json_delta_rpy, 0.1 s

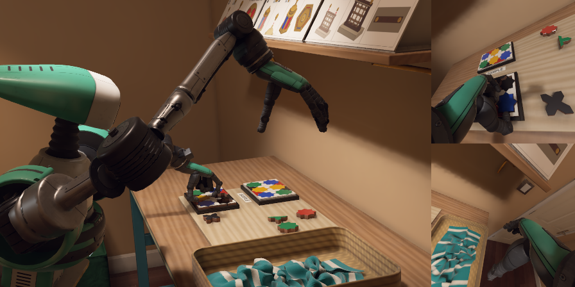R 585 -76 388, 0 0 -100, 100 0 0, 96, tips 15 -12 123, 21 106 124, 4 106 125, -13 107 122, -28 104 102. L 340 516 41, 9 -8 -99, -78 -63 -2, 32, tips 15 -14 108, 16 -79 108, 7 -44 72, -10 -40 62, -22 -40 56. Base. Camera 534 -1268 636, -8 97 -23, 100 7 -6

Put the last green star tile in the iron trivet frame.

{"left": {"position": {"x": 6.5, "y": -5.4, "z": 0.9}, "rotation": {"roll": 0.1, "pitch": 0.4, "yaw": -0.5}, "ring": {"ring_x": 0.0, "ring_y": -0.1, "ring_z": 1.3}, "little": {"little_x": 0.8, "little_y": 0.2, "little_z": 1.0}}}
